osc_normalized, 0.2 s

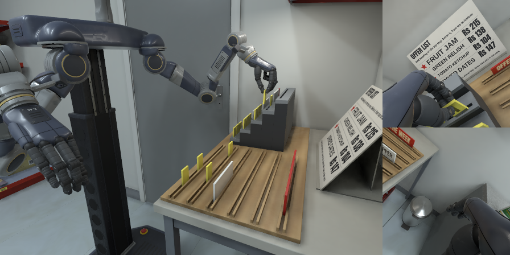R 320 -422 176, 0 0 -100, 100 0 0, 96, tips 15 -12 123, 21 106 124, 4 106 125, -13 107 122, -28 104 102. L 565 295 254, 8 0 -100, -100 1 -8, 1, tips 15 -39 125, 24 -55 126, 6 -55 125, -10 -43 56, -22 -41 51. Base. Camera 729 -638 378, -46 84 -29, 88 47 -3

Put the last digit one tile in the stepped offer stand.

[0.001, 0.002, 0.001, 0.000, 0.000, 0.000, -1.00, 0.000, 0.000, 0.000, 0.000, 0.000, 0.000, 0.000, 0.000, 0.000, 0.000, 0.000, 0.000, 0.000, 0.000, 0.000, 0.061, 0.166, -0.049, 0.000, 0.000, 0.000, 1.00, 0.000, 0.000, 0.000, 0.000, 0.000, 0.000, 0.000, 0.000, 0.000, 0.000, 0.000, 0.000, 0.000, 0.000, 0.000, 0.000, 0.000, 0.000]
